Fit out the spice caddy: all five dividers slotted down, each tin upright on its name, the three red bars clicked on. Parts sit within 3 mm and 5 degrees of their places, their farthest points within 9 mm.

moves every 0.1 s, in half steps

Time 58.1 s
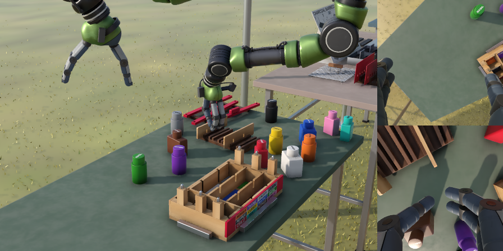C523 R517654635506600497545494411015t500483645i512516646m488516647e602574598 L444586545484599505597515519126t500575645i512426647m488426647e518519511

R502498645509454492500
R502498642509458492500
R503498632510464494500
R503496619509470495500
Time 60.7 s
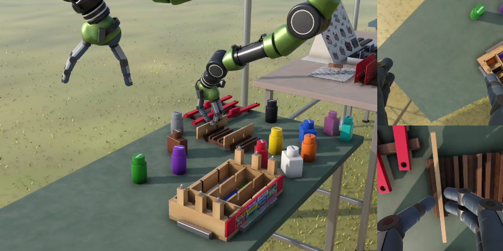C523 R517667675512599508574496432009t500486644i512513645m488513646e585566616 L444586545484599505597515519126t500575645i512426647m488426647e518519511

Ri500496499
R503506498t500496502i500503502m500503502
Ri500504502m500505502
hold
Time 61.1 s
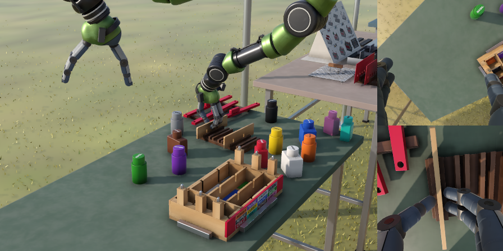C523 R517669675512599508574497432012t500485645i512514647m488514647e583564618 L444586545484599505597515519126t500575645i512426647m488426647e519519511

Rm500502500
Rt500504500i500496500m500496500
Rt500505500i500495500m500495500
Rt500505500i500494500m500495500
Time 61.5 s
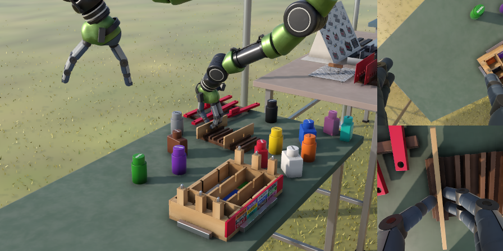C523 R517669675512599508574497432007t500488646i512511647m488512647e583564618 L444586545484599505597515519126t500575645i512426647m488426647e518519511

Rt500505500i500494500m500495500
Rt500505500i500494500m500495500
Rt500500499i500499500m500497500
Rt500508496i500493496m500494497
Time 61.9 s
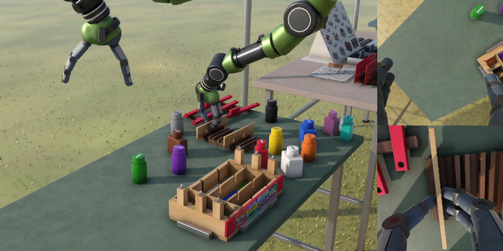C523 R517669675512599508574497432003t500489646i512509648m488509647e583564618 L444586545484599505597515519126t500575645i512426647m488426647e519519511

Rt500517491i500487493m500488494
R502494499t500523488i500482491m500484492
R502478499
R502458496500502500500t500521489m500484492
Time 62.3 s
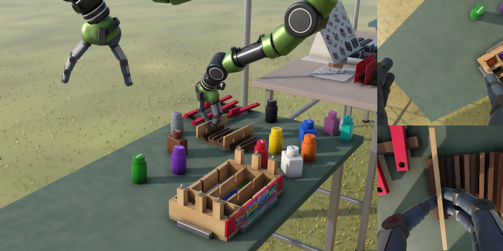C523 R517668675512599508574497432000t500491645i512508647m488508646e584565617 L444586545484599505597515519126t500575645i512426647m488426647e518519511

R502432487502520503500t500520489
R504412475504542507500
R506408455505562509500
R505414437503574510500
